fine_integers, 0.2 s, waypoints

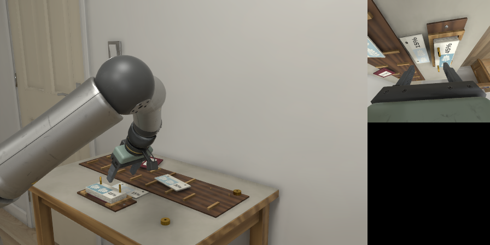R 520 127 70, 4 59 -81, -100 7 0, 75. Base. Camera -134 -690 466, 74 64 -22, 65 -76 -1
52011,12672,6986,-17935,19141,5803,7473,0,0,0

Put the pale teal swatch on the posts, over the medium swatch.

56827,10129,7383,-17452,19660,5586,7473,3,-22,0
